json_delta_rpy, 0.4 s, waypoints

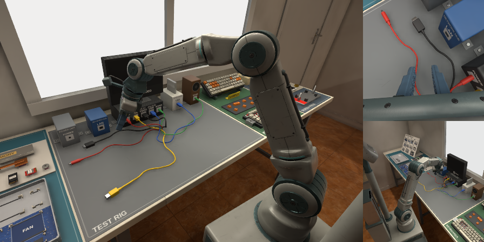R 563 342 84, 14 38 -91, 95 -32 1, 28. Camera -73 477 505, 71 -45 -54, -51 -86 4

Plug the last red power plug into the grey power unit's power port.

{"arm": {"position": {"x": -27.1, "y": 114.5, "z": -13.9}, "rotation": {"roll": 0.3, "pitch": 0.3, "yaw": 15.0}}}
